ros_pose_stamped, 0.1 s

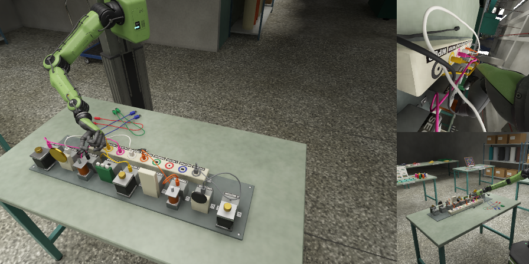R 515 -612 93, 51 -75 -42, 83 56 1, 12, tips 18 28 107, 18 66 107, 6 44 74, -10 40 66. Base. Camera 1308 -828 796, -51 56 -66, 75 67 -1
pose: {position: {x: 0.5150, y: -0.6119, z: 0.0930}, orientation: {x: 0.397, y: 0.743, z: -0.249, w: 0.478}}
gripper: {position: 0.0116}
thumb: {thumb_x: 0.0178, thumb_y: 0.0283, thumb_z: 0.1067}
index: {index_x: 0.0175, index_y: 0.0658, index_z: 0.1074}
middle: {middle_x: 0.0063, middle_y: 0.0439, middle_z: 0.0742}
ring: {ring_x: -0.0101, ring_y: 0.0402, ring_z: 0.0662}
base: {forward: 0.0000, left: 0.0000, turn_left: 0.000}

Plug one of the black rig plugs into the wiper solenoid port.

pose: {position: {x: 0.5063, y: -0.6034, z: 0.1111}, orientation: {x: 0.402, y: 0.751, z: -0.263, w: 0.452}}
gripper: {position: 0.0113}
thumb: {thumb_x: 0.0177, thumb_y: 0.0285, thumb_z: 0.1067}
index: {index_x: 0.0176, index_y: 0.0659, index_z: 0.1073}
middle: {middle_x: 0.0063, middle_y: 0.0440, middle_z: 0.0741}
ring: {ring_x: -0.0101, ring_y: 0.0407, ring_z: 0.0664}
